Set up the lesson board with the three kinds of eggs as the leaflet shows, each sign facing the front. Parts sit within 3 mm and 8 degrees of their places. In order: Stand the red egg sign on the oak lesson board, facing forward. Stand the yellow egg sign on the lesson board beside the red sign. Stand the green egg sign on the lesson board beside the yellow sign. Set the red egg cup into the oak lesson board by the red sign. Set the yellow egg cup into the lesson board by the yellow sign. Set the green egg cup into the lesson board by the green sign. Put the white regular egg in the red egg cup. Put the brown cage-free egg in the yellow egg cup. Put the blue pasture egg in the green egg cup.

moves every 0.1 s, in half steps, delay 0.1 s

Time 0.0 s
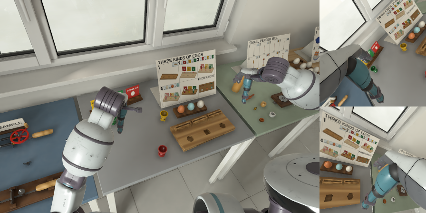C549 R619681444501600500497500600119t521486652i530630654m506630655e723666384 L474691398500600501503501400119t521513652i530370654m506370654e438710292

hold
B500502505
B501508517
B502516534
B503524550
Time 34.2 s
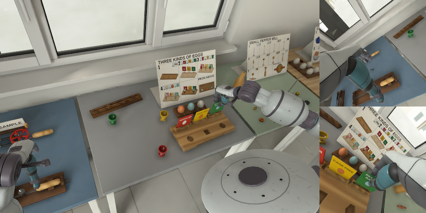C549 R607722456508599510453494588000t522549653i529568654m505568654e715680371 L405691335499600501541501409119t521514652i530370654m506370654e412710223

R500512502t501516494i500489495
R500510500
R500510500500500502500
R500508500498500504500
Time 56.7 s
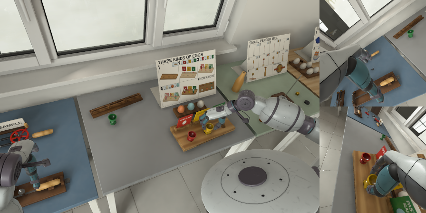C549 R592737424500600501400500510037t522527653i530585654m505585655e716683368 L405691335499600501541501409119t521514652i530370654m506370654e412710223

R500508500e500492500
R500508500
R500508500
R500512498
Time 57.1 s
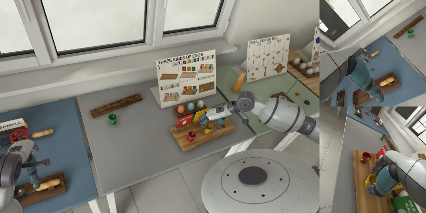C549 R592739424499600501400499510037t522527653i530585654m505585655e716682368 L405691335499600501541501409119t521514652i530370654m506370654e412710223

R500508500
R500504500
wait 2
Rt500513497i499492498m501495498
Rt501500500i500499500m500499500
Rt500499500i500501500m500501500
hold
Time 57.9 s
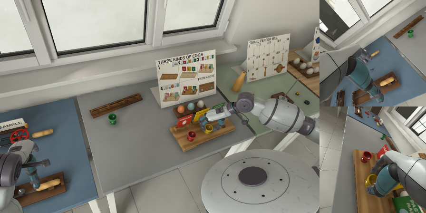C549 R592740424499600501400499510040t522526653i530586655m505585655e716682368 L405691335499600501541501409119t521514652i530370654m506370654e412710223

Rt499500500i500501500m500501500
Ri500501500m500501500
Rt500496500i500505500m500505500
Rt500492500i500510500m500511499
Rt500490500i500511500m501512499
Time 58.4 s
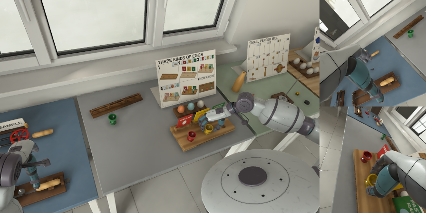C549 R592740424499600501400499510046t521523653i530590655m505589655e717683368 L405691335499600501541501409119t521514652i530370654m506370654e412710223

Rt500495500i499507500m501507500
Rt500499500
hold
R500490500t500501500
R500470500500498500500t500501500
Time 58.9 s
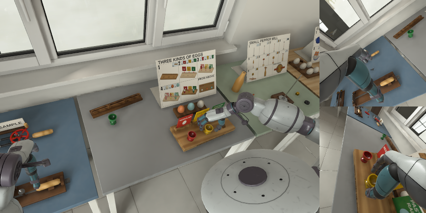C549 R592740424499600501400499510062t521517653i530598655m506599655e717682368 L405691335499600501541501409119t521514652i530370654m506370654e412710223

R498454500500496500500
R494452500500494500500
R486454498500492500500
R478456499500490500500
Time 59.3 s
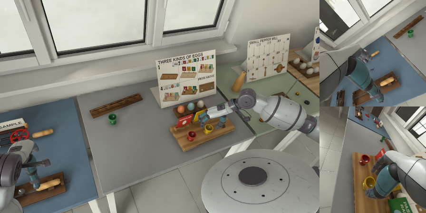C549 R592733424499600501400499508061t521518653i530598655m506598655e716682369 L405691335499600501541501409119t521514652i530370654m506370654e412710223

R468456499500490502500
R460458501500490502500
R452464502500488502500
R444466504500488502500
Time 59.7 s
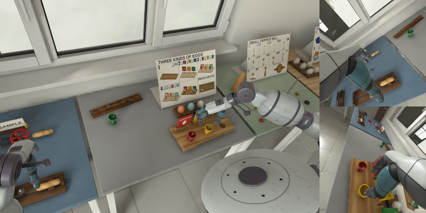C549 R585723424498600502400498499061t521518653i530598655m506598655e710683377 L405691335499600501541501409119t521514652i530370654m506370654e412710223

R438470504500490502500
R432476506500490500500e444506558
R424480506500488500500e438506560
R418484509500486502500e428508562
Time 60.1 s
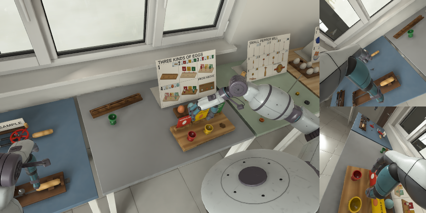C549 R572717425497600501400497492061t521518653i530598655m506598655e698685389 L405691335499600501541501409119t521514652i530370654m506370654e412710223

R412488511498488502500
R406496511498488502500
R400500511500486500500
R394506513500486500500e400512559
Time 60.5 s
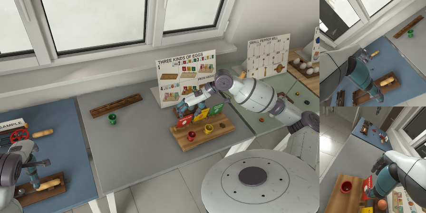C549 R556715427496600500401496484061t521518653i530598655m506598655e686688398 L405691335499600501541501409119t521514652i530370654m506370654e412710223

R390510514500486500500e396508555
R388516514500486500500e394510549
R388520514500486500500e389514544
R388522514500488500500e387514538
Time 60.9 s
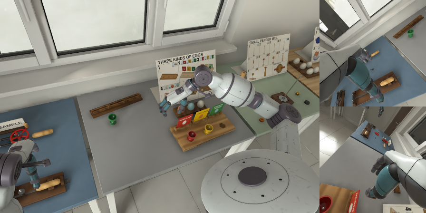C549 R534717429497600499404497473061t521518653i530598655m506598655e664690410 L405691335499600501541501409119t521514652i530370654m506370654e411710223

R386526514500488500500e385512532
R386528512500490500500e385510526
R388528510500490500500e385510520
R388528508502490500500e386510514
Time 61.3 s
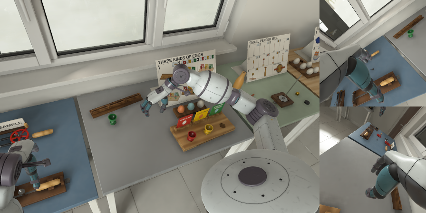C549 R508723432498600497407497464061t521518653i530598655m506598655e634693417 L405691335499600501541501409119t521514652i530370654m506370654e412710223

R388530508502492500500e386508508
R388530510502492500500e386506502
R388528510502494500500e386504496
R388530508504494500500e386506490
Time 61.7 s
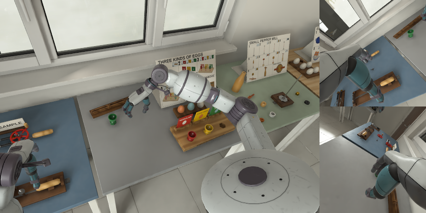C549 R485729434499600497409498458061t521518653i530598655m506598655e610694418 L405691335499600501541501409119t521514652i530370654m506370654e412710223

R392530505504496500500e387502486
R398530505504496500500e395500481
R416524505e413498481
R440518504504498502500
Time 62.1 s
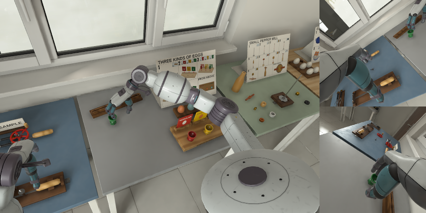C549 R464735435501600498411500455061t521518653i530598655m506598655e588694414 L405691335499600501541501409119t521514652i530370654m506370654e412710223

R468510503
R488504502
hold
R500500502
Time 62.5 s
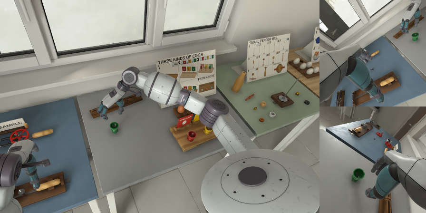C549 R458737435500600499411500454061t521518653i530598655m506598655e583694413 L405691335499600501541501409119t521514652i530370654m506370654e412710223

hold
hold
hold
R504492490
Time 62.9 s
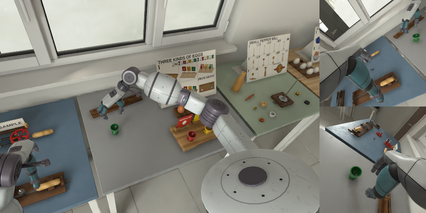C549 R458737435500600500411500455061t521518653i530598655m506598655e583694413 L405691335499600501541501409119t521514652i530370654m506370654e412710223

R507486478
R513486460
R516492447
R518498441e534502509
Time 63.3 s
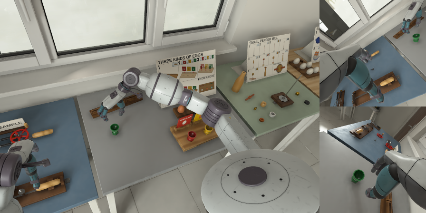C549 R460734430500600500411500455061t521518653i530598655m506598655e586694414 L405691335499600501541501409119t521514652i530370654m506370654e412710223

R516502447500500498500
R513508460
R507512472
R504508486
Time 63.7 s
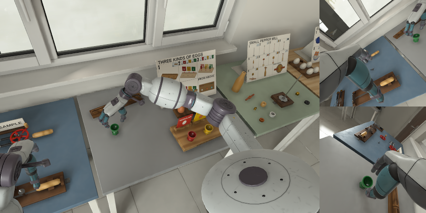C549 R463735420501600501411501455061t521518653i530598655m506598655e592695415 L405691335499600501541501409119t521514652i530370654m506370654e412710223

hold
hold
hold
R500520500t500504500i500497500m500496500
R498538500500500502500t500505500i500495500m500494500
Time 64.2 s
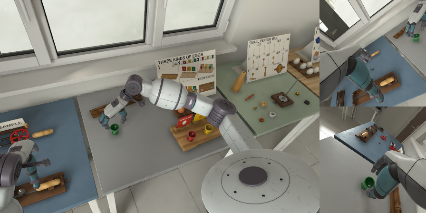C549 R463737419501600500411501455060t521518653i529598655m506598655e593696415 L405691335499600501541501409119t521514652i530370654m506370654e412710223

R500546500t500505500
R500534500t500504500i500495500m500494500
R500520500t500504500i500495500m500494500
Rt500504500i500495500m500494500
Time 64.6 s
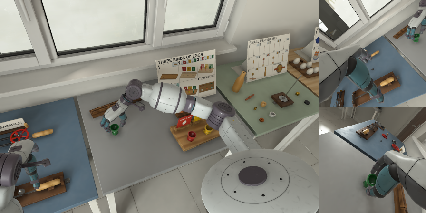C549 R463744419500600500411500455047t522524653i529591655m506590655e594701414 L405691335499600501541501409119t521514652i530370654m506370654e412710223

Rt500504500i500495500m500494500
Rt500504500i500495500m500494500
Rt500499500i500495500m500499499
Rt500505499i500497500m500497499
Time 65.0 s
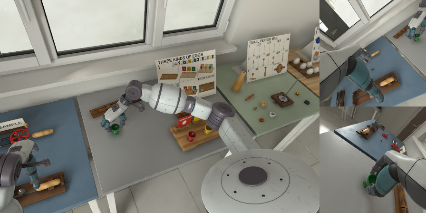C549 R463744419500600500411500455041t522525654i529586655m506586655e594701414 L405691335499600501541501409119t521514652i530370654m506370654e412710223

Rt501516497i500492498m500495498
Rt502525494i500488496m500492497
Rt501520496i500490497m500493498
Rt501519496i500489497m500492498
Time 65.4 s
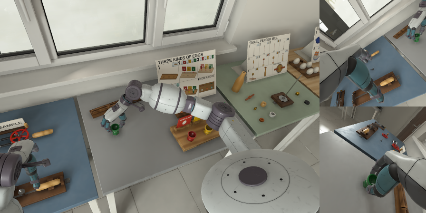C549 R463744419500600500411500455038t522528653i530586654m505585655e594701414 L405691335499600501541501409119t521514652i530370654m506370654e412710223

hold
Rm501492498
hold
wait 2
R502490500e502488504
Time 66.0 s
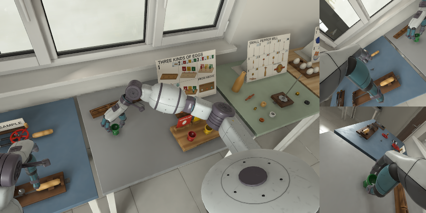C549 R463744419500600500411500455038t522527653i530586654m506585655e594701414 L405691335499600501541501409119t521514652i530370654m506370654e412710223

R502474500
R508460500498502502500
R516460497
R528462499496502502500
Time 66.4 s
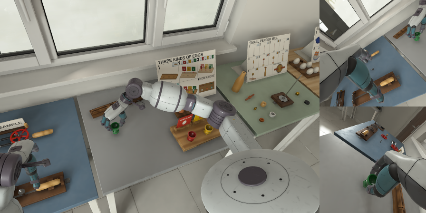C549 R464739419499600499411499455038t522527653i530586654m506585655e596698415 L404691335499600501541501409119t521514652i530370654m506370654e412710223

R540464499t501522495i499487497m500491497
R552468498496500502500t501524494i499485497m500490497e554494508
R562470496496502502500t502527493i499484496e566492510
R576472496494502502500e578494507
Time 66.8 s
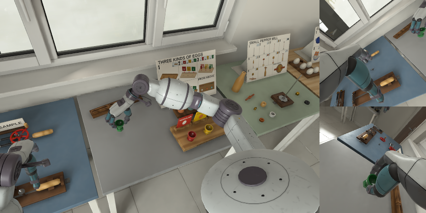C549 R472732418497600498410497456037t522528653i530585655m505585655e606696417 L404691335499600501541501409119t521514652i530370654m506370654e412711223

R592474495e590498505
R604474495494502500500m501490496e600498501
R612478494492502498500e604500497
R614478494492502498500e604496493
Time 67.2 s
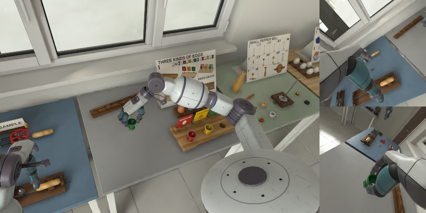C549 R488727417496600495410495457037t522528653i530585655m505585655e621696418 L405691335500600501541501409119t521514652i530370654m506370654e412711223

R616482494494502496500e608500487
R616486494494504496500e605496483
R616486494494504496500e607496477
R616486494494504496500e605492473
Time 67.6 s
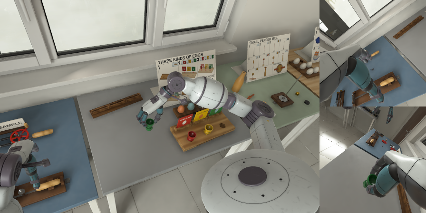C549 R514723416497600491409494460037t522528653i530585655m505584655e648695414 L405691335499600501541501409119t521514652i530370654m506370654e412711223

R616486496494506496500e605488467
R612486498496506496500e603488463
R608488503496506496500e595486461
R602490505498506496500e589486459
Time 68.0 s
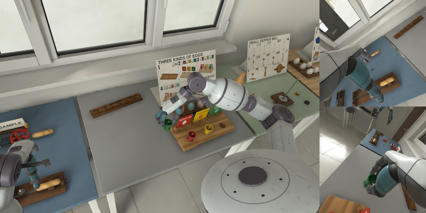C549 R537720415498599489407494464037t522528653i530585655m505584655e670693407 L405691335499600501541501409119t521514652i530370654m506370654e412711223

R596490511498508498500e583486457
R591490515500508498500t501527493m501490497e579486455
R591490519500508498500e571484456
R591490525502508498500e569482454
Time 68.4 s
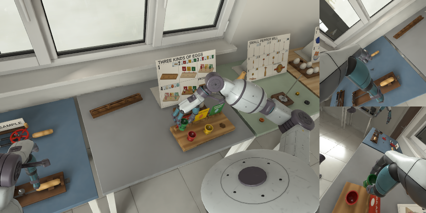C549 R554718416498599489405495469037t522528653i530585654m505584655e682691400 L405691335499600501541501409119t521514652i530370654m506370654e412711223

R595492531504510498500e568480450
R597496535504510498500
R595498535504510498500
R589504533504510498500
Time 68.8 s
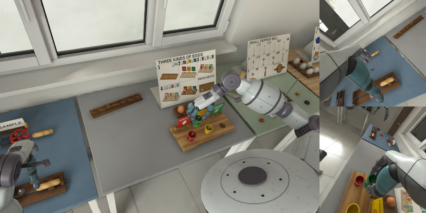C549 R576717423498600492403496476037t522528653i530585655m505585655e700686387 L405691335499600501541501409119t521514652i530370654m506370654e412711223

R581506533504510498500
R575512530504510498500
R571516526504508498500
R567520524504508498500
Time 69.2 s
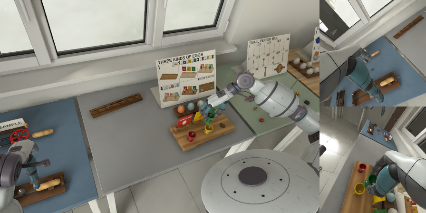C549 R592718430498600495402497483037t522528653i530585655m505585655e709684377 L405691335499600501541501409119t521514652i530370654m506370654e412711223

R565524522504508498500
R563530520504508498500
R559534518504508498500
R557538516504508498500
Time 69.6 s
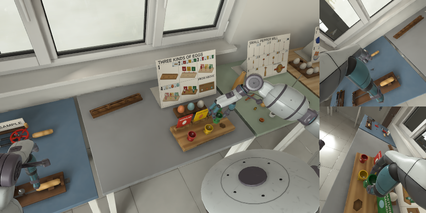C549 R606724434499600497401498488037t522528653i530585655m505585655e716682369 L405691335499600501541501409119t521514652i530370654m506370654e412711223

R556544514504508498500
R548544510504506498500
R536536507502504498500
R524522505
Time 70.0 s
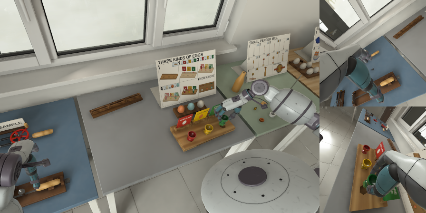C549 R616732437500600500400500493037t522528653i530585655m505585655e720680363 L405691335499600501541501409119t521514652i530370654m506370654e412711223

R510510504
hold
hold
hold
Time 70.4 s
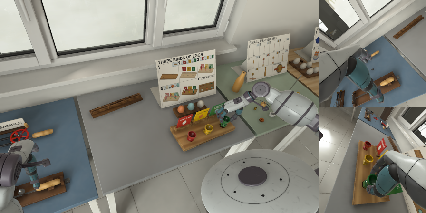C549 R618735438500600500400500493037t522528653i530585655m505585655e720680362 L405691335499600501541501409119t521514652i530370654m506370654e412710223

R500502498502504500500
R498506498504510502500
R498508498502512502500
R500508498
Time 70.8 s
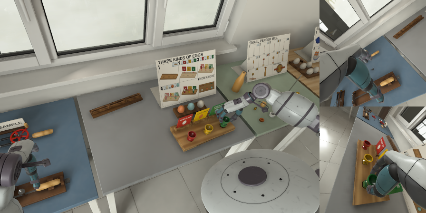C549 R618735437500600501400500498037t522528653i530585655m505585655e722679361 L405691335499600501541501409119t521514652i530370654m506370654e412710223

R500510500
R500510502
R500508502
R500506500
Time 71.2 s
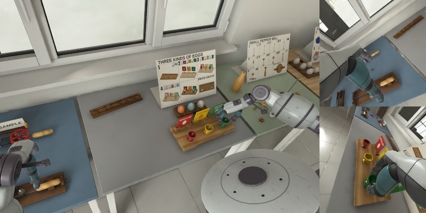C549 R618737438499600501400499499037t522528653i530585655m505585655e722679360 L405691335499600501541501409119t521514652i530370654m506370654e412710223

R500506498
R500508500
R500510500
R500512500
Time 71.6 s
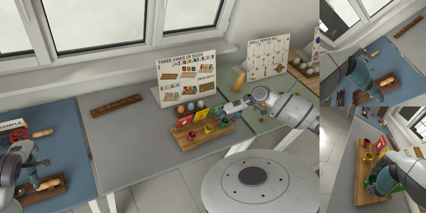C549 R618739437499600501400499499037t522528653i530585655m505585655e722679360 L405691335499600501541501409119t521514652i530370654m506370654e412710223

R500510500
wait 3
R500500500
hold
hold
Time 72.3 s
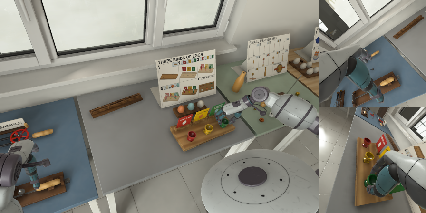C549 R618740437499600501400499499037t522528653i530585654m505585655e722679360 L405691335499600501541501409119t521514652i530370654m506370654e412710223

hold
R500500500
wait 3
Rt500519496i500488497m501493498
Rt500505499i500497499m500498499
Rt500499500i500501500m500501500
hold
Ri500501500m500501500
Rt500499500i500501500m500501500
